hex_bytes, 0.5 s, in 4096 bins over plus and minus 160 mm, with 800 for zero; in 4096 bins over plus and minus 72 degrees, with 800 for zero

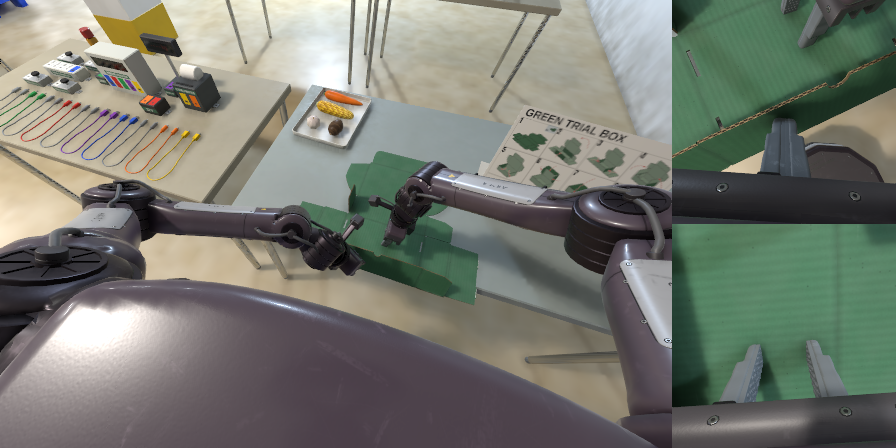R 160 692 354, -13 99 5, 33 0 94, 40. L 48 642 271, 37 87 31, 65 0 -76, 0. Base. Camera 1508, 0 87 50, 100 0 0

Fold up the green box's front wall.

800800800800800800A2D8937359A77F87A4800FEE800800800
